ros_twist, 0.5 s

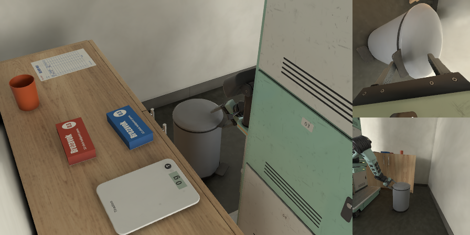R 679 -60 371, 63 40 -67, 56 36 74, 84. Camera -548 799 1589, 69 -35 -63, -47 -88 -2

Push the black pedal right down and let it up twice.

twist: {linear: {x: -0.092, y: -0.058, z: -0.001}, angular: {x: -0.13, y: 0.20, z: 0.00}}
gripper: {position: 0.044}
